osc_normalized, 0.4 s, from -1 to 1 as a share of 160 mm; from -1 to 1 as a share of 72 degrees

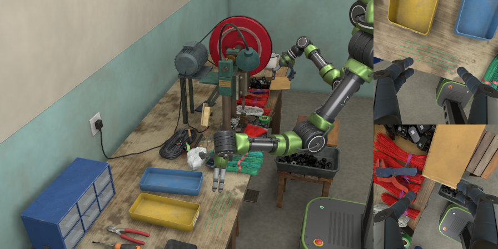R 464 -489 115, 22 -14 -97, -87 -49 -12, 81, tips 0 -50 146, 12 49 147, -12 49 147. L 566 491 106, 13 3 -99, 24 -97 0, 86, tips 0 52 146, 12 -51 147, -12 -51 147. Camera 216 1625 1085, 32 -79 -52, -94 -34 -6

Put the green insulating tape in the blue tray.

[-0.183, 0.533, -0.074, -0.038, -0.041, 0.151, -0.25, 0.000, -0.005, -0.002, 0.000, -0.006, 0.001, 0.000, -0.006, 0.001, -0.047, -0.568, -0.034, -0.001, -0.021, -0.078, -0.37, 0.000, 0.029, -0.001, 0.000, -0.013, -0.003, 0.000, -0.013, -0.003]
